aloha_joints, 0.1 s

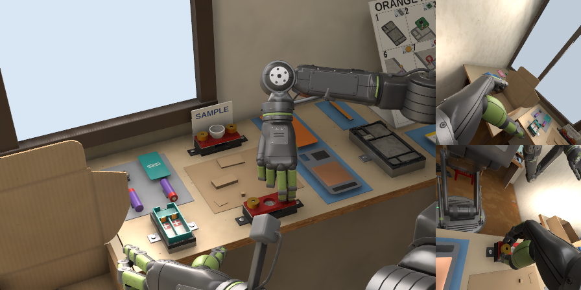R joints 84 16 -76 62 117 -96 -84, 482 -28 45, -2 0 -100, -69 72 1, 21, tips 16 28 125, 24 64 125, 7 63 126, -10 40 66, -21 39 60. L joints -18 53 94 142 89 -90 88, 276 406 289, 76 -53 -38, -60 -80 -9, 96, tips 15 12 123, 21 -106 124, 4 -106 125, -13 -107 122, -28 -104 102. Torso joints 272. Base. Camera -271 795 900, 63 -54 -56, -67 -74 -4
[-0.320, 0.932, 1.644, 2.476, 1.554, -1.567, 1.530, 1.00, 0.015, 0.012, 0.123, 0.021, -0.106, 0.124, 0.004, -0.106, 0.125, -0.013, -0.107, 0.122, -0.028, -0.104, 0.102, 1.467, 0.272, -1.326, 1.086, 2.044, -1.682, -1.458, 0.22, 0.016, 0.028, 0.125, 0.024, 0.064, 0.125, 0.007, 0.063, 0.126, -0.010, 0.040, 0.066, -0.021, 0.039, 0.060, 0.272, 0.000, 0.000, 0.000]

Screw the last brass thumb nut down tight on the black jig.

[-0.319, 0.933, 1.645, 2.478, 1.555, -1.568, 1.533, 1.00, 0.015, 0.012, 0.123, 0.021, -0.106, 0.124, 0.004, -0.106, 0.125, -0.013, -0.107, 0.122, -0.028, -0.104, 0.102, 1.470, 0.260, -1.325, 1.073, 2.034, -1.704, -1.478, 0.05, 0.016, 0.036, 0.123, 0.024, 0.063, 0.126, 0.006, 0.060, 0.124, -0.010, 0.040, 0.065, -0.021, 0.039, 0.059, 0.272, 0.000, 0.000, 0.000]
